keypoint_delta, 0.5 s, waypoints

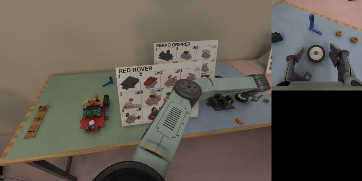R 663 519 494, 55 71 44, 62 0 -78, 80. Base. Head -8 45. Camera 573, 0 71 71, 100 0 0

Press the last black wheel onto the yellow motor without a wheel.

R499526502 B500500500
